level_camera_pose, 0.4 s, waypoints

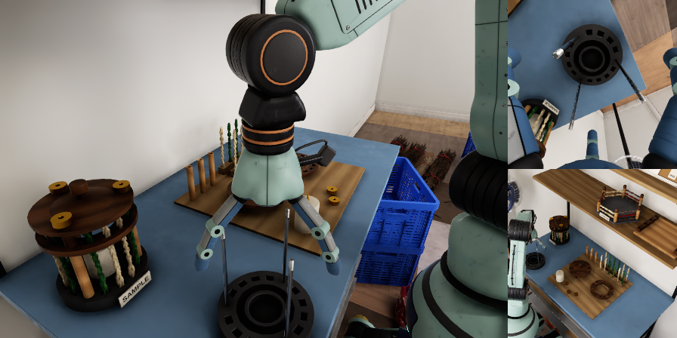R 18 292 333, 1 100 1, -5 1 -100, 142, tips 0 -96 137, 83 48 138, -83 48 138. Base. Camera 1258, 0 47 88, 100 0 0
R505573333501600501495501400142t500500500i500500500m500500500 B500500500

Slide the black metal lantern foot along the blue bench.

R505611333501600500495501400142t500501500
